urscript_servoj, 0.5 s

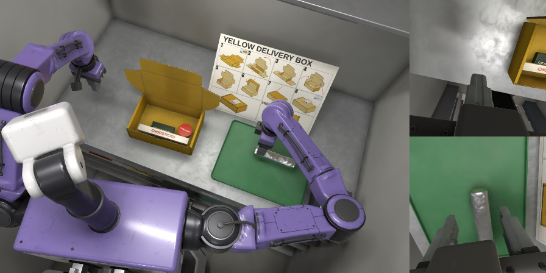R joints 90 83 78 114 -66 -95 -18, 432 -383 112, 0 1 -100, 98 -22 0, 63. L joints 148 -11 -2 100 29 -56 -1, 520 212 208, 1 0 -100, -18 -98 0, 0. Torso joints 784. Base. Camera -74 -209 1186, 42 3 -91, 13 -99 3
servoj([1.5726, 1.4430, 1.3687, 1.9827, -1.1493, -1.6535, -0.3100]) # right
rq_move(85) # right
servoj([2.5801, -0.1897, -0.0415, 1.7398, 0.5043, -0.9795, -0.0196]) # left
rq_move(255) # left
set_torso([0.784])
set_base([0.000, 0.000, 0.0000])

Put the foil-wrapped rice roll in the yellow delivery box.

servoj([1.5361, 1.5049, 1.3112, 1.8667, -1.2136, -1.5358, -0.5213]) # right
servoj([2.5814, -0.1892, -0.0419, 1.7417, 0.5039, -0.9785, -0.0207]) # left
rq_move(254) # left
set_base([0.000, 0.000, 0.0001])
